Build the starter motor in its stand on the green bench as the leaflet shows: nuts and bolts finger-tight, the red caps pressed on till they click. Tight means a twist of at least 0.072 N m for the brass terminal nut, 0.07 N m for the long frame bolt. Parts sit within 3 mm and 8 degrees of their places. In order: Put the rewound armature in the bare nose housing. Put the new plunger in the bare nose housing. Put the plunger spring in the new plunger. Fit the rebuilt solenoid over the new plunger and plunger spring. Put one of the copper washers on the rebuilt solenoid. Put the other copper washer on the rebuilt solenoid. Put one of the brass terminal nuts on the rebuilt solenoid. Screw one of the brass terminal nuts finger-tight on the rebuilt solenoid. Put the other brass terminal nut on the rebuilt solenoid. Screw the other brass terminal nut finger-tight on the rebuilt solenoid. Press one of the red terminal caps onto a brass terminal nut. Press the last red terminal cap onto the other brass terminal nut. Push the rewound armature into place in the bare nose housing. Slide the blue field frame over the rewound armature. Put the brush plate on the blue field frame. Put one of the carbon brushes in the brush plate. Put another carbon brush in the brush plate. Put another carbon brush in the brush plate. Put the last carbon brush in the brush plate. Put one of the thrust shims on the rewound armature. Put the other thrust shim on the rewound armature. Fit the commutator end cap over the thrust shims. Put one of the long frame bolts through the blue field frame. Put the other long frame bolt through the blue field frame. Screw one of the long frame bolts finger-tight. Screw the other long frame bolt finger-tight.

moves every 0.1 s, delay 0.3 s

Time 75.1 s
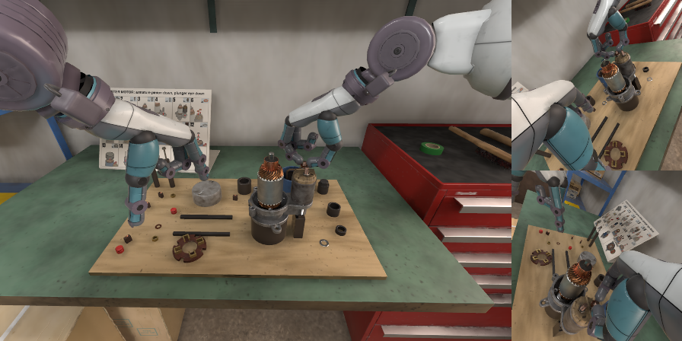C531 R523561355498600497419500559000t524542634i527571636m509555585e636496274 L462559328500600500445500416080t521510653i521375654m508446593e342539274

Rt500497500i499505500m500500503 Lt500491500i500510500
Rt500496500i499506500m500500505 Lt500491499i500511495
Rt500498500m500500506 Lt500491496i501510489
Lt501490490i503510485
Rm500500503 Lt502490485i503508486
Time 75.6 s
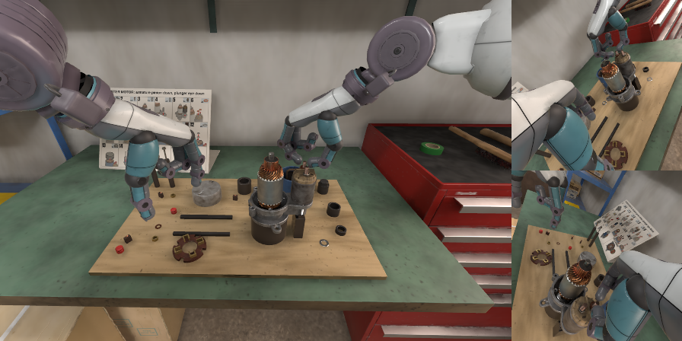C531 R523561355498600497419500559005t524540634i526575636m509554588e636496274 L462559328500600500445500416051t522492654i521396654m508446593e342539274

Lt502492485i502509491
Lt501493489i501509496
Lt500492495i501509499
Lt500490498i501505500
Lt500492499i500504500
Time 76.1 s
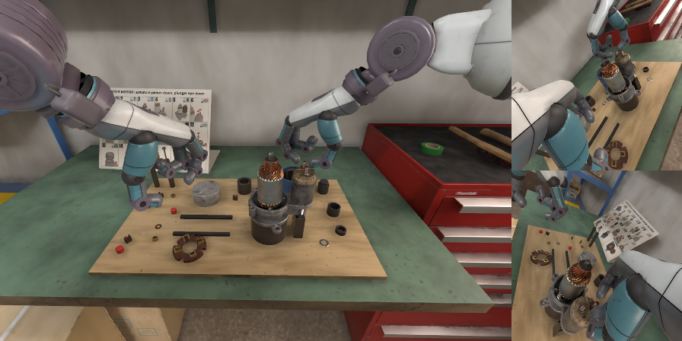C531 R523561355498600497419500559007t524539634i526578636m509554592e636496274 L462559328500600500445500416027t524477635i525412635m508446593e342539274

Lt500494499i500502500
Lt500499500i500501500
Lt500499500
Lt500502500i500501500
Lt501498499i501504499m500500498
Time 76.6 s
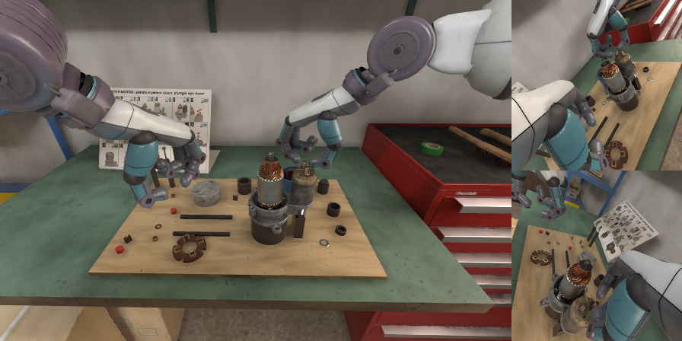C531 R523561355498600497419500559007t524539634i526578636m509554592e636496274 L462559328500600500445500416013t524466633i526419635m508446593e342539274

Lt501500500i500501500m500499500
R500496500 L496505504500502500500t500499500i500499500m500500501
R500490500 L489513511500506500500m500500501
R502483498500501500500 L482521518500511500500
R505479495500502499500 L476527523500515499500
R514477488501505499500 L475529524499517499500
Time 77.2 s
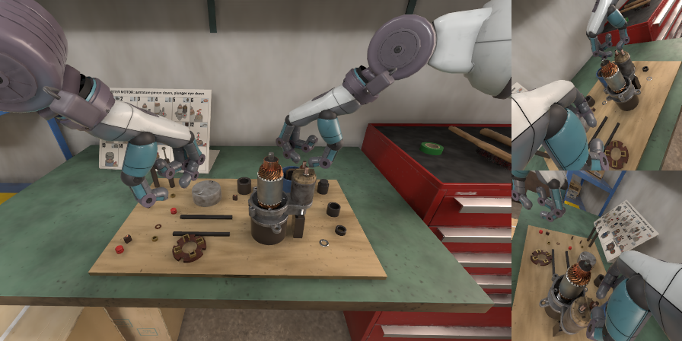C531 R523559355498600497419500559007t524539634i526578636m509554592e636495274 L461561329500600500442500418012t524465633i526419635m508446593e341540272

R524477480501508500500 L476528524499518499500
R533478473501510500500 L479525522500518500500e496510492
R538480470500512499500 L479525521500518500500e498508495
R539482470500513499500 L479526521499519500500e499509498
R537482470500514499500e524510458 L477527523499519499500
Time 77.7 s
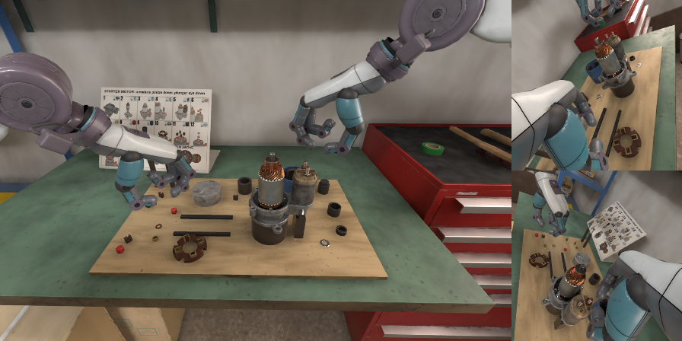C531 R532548348498600499426499567007t524539634i526578636m509554593e643492262 L449574341501600499421500439012t524465633i526419635m509446593e337547264

R536483470500513498500e523515460 L477530524499518500500
R536484471500512498500 L477532524499517501500
R533485474500510499500 L482531519499514501500
R527489479499507499500 L488530512500510500500
R517492486 L494521506500505500500
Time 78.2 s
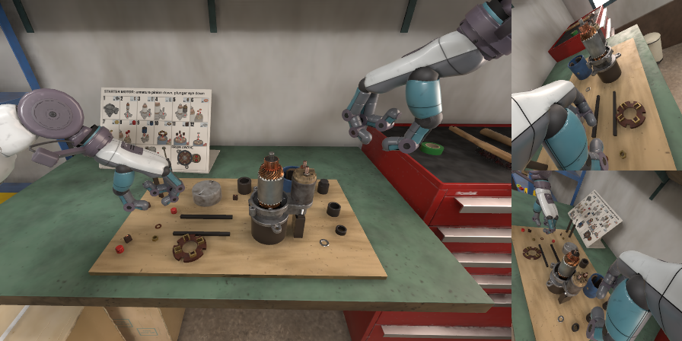C531 R551539333499600501443499582007t524539634i526578636m509554593e656499240 L438589353501600497406500467012t524465633i526419635m509446593e338553266

R507496494499501499500 L497510502
hold
hold
hold
hold
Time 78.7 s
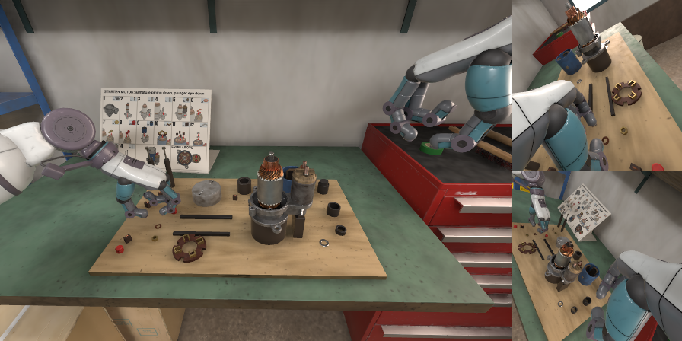C531 R559535326500600500449500586007t524539634i526578636m509554593e660504232 L435597356501600496403500476012t524465633i526419635m509446593e339557268

hold
L501500500
hold
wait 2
L501509501
L501519501
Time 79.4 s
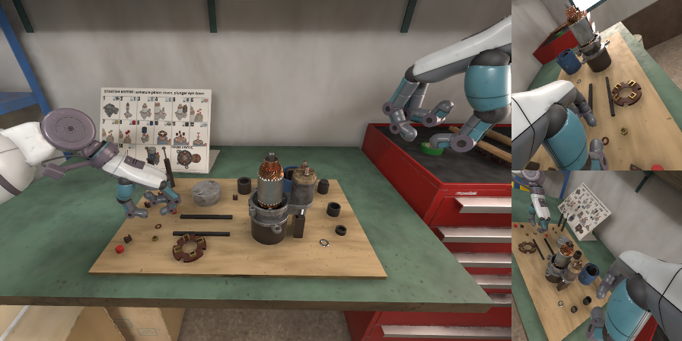C531 R558535326500600500449500586007t524539634i526578636m509554593e659503233 L435597356501600496403500476012t524465633i526419635m509446593e339557268

L500524500e500504499
L499520500
L500515500
L500510500
hold
hold
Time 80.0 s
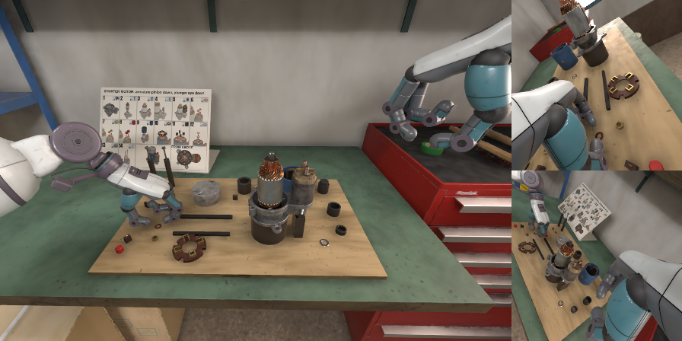C531 R558535326500600500449500586007t524539634i526578636m509554593e659503233 L435606356501600496403500476012t524465633i526419635m509446593e339559267

hold
Lt500499500i500500501
Lt500495500i500504501
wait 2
Li500504501
Li500504501
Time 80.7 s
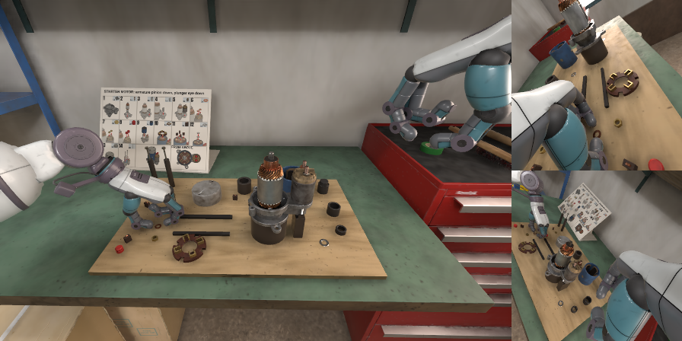C531 R558535326500600500449500586007t524539634i526578636m509554593e659503233 L435607356501600496403500476008t524462633i526421635m509446593e339559267

Lt500499501i500504501
Lt500497500i500504500
Lt500496500i500505500
Lt500496500
Lt500497500i500504501
Lt500501499i500500501
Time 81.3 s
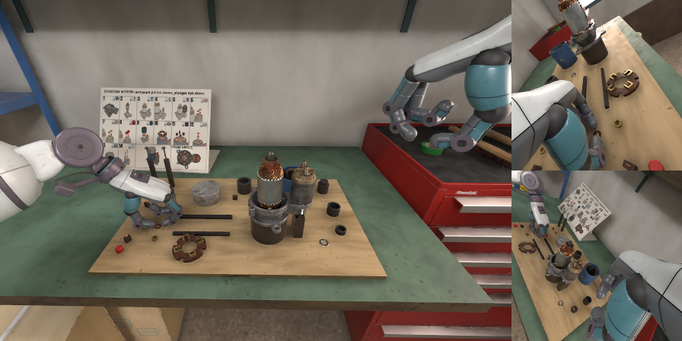C531 R558535326500600500449500586007t524539634i526578636m509554593e659503233 L435607356501600496403500476002t524459633i527426635m509446593e339559267

Lt500499499i500502499m500500498
Lt501498498m500501496
Lt501497499i501503499
L499503499m500500496
Lt500497499m500500496
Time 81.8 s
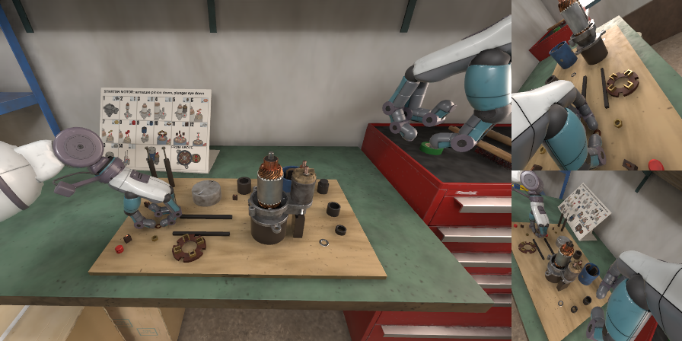C531 R558535326500600500449500586007t524539634i526578636m509554593e659503233 L435607356501600496403500476000t524458633i527428635m509446592e339559267

Lm500500496
Lm500500496
L499502499
L500496500m500499497
L500488500
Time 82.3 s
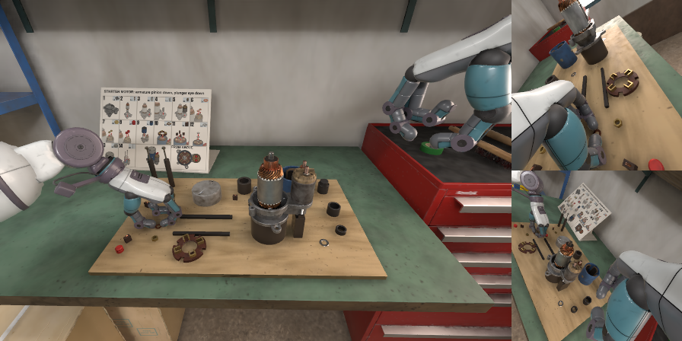C531 R558535326500600500449500586007t524539634i526578636m509554593e659503233 L435607356501600496403500476000t524457633i527427635m509446585e339559267

L503474501500499500500
L506463500500498500500i500503499m500499499
L513455499500497500500t501498499i500502499m500500501e504485510
L520453498500497500500m500500502e505483512
L527454498500497500500m500500503
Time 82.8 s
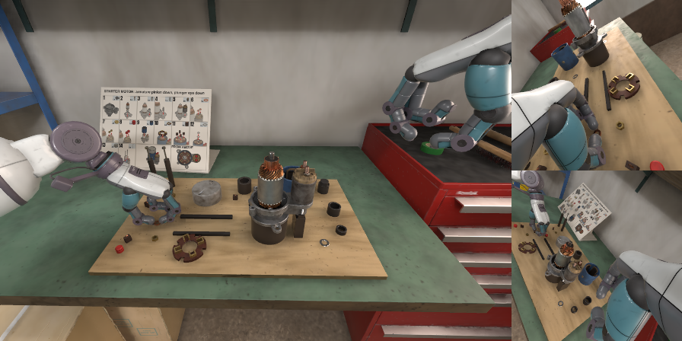C531 R558535326500600500449500586007t524539634i526578636m509554593e659503232 L436600356501600496403500475000t524457633i527428635m509445582e340557268

L532457498500496500500m500500502
L537461498500495500500
L540463497500495500500
L542467496500495500500e518485526
L544468496500495500500e519483526
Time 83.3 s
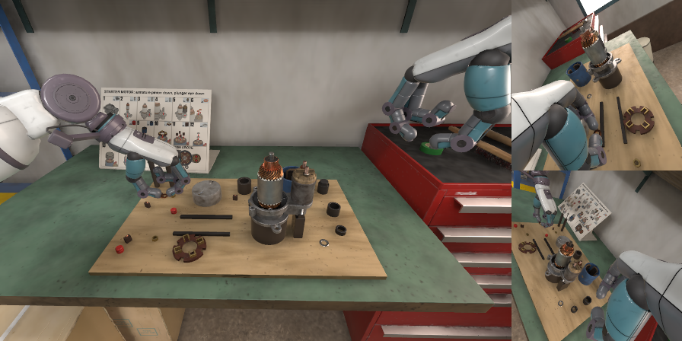C531 R558535327500600500449500586007t524539634i526578636m509554593e659503233 L448578355501600497405500469001t525457633i527428635m509445584e344550277

L545471496500495499500e522483527
L546472496500495499500
L546473497500495500500
L546472497501495500500
L546473496501495499500e528480525
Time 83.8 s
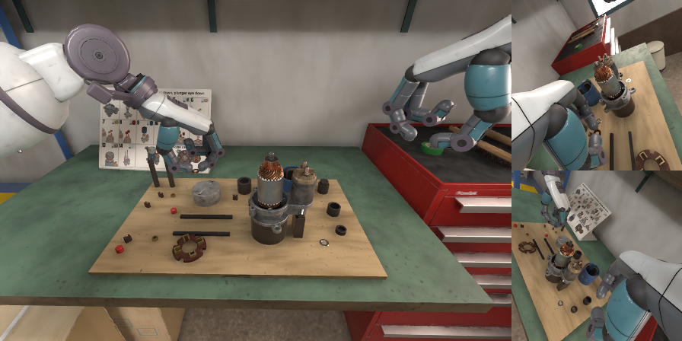C531 R558535326500600500449500586007t524539634i526578636m509554593e659503233 L470561353501600496408500461000t525457633i527428635m509445584e355542291

L547473495500495499500e531478525
L547475496500495499500e534478525
L549477496500496499500e537480525
L549483496501496500500e537482523
L549488496501496500500e537482521
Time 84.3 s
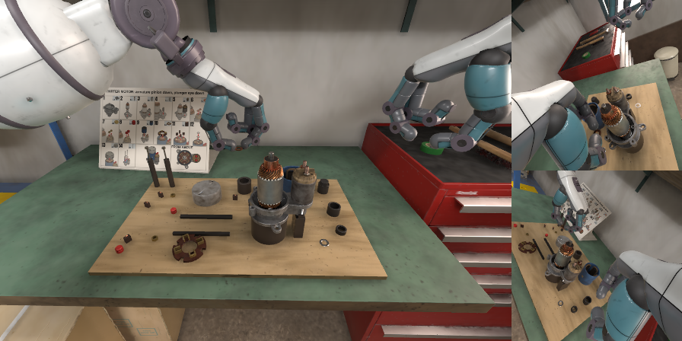C531 R558535327500600500449500586007t524539634i526578636m509554593e659503233 L494548351501600496412499453000t525457633i527428635m509445584e372532305

L543502496501497500500
L535513496500497499500
L523526498t500498500i500503499
L513534499501498499500m500500501
L505532500e499513501
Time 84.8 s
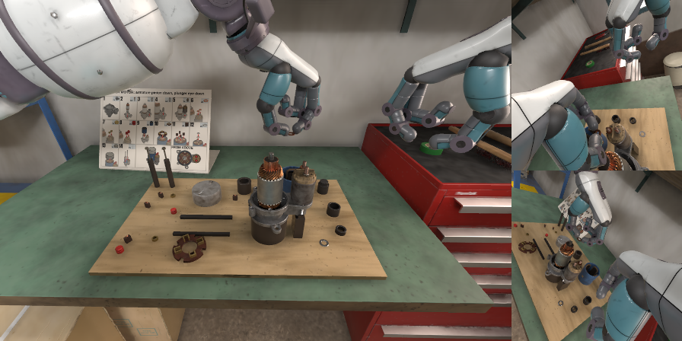C531 R558535327500600500449500586007t524539634i526578636m509554593e659503233 L517543349501600497415499447000t525457633i527428635m509445584e389526315

L501522500
L500511500i500502499
hold
hold
hold
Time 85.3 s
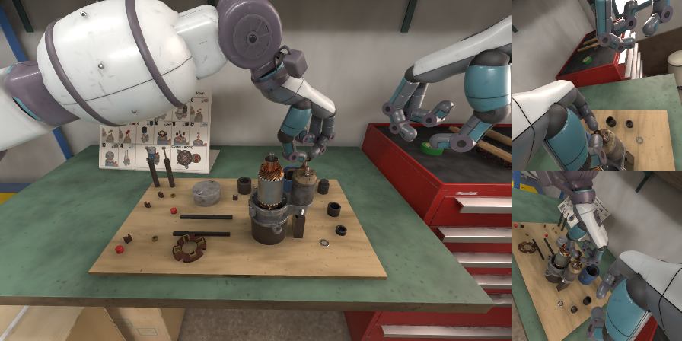C531 R558535327500600500449500586007t524539634i526578636m509554593e659503233 L522556349502600497417500445001t524458634i527428635m509445585e390532316

L501500499
L502501499
L502502500
L501503500
hold
hold
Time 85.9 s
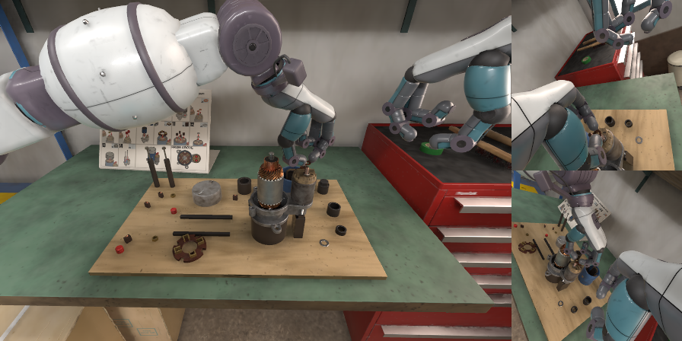C531 R558535327500600500449500586007t524539634i526578636m509554593e659504233 L523557348502600497417500445001t524458634i527428635m509445585e390532316

hold
L500502500
L500503501
L500503501
L500502500
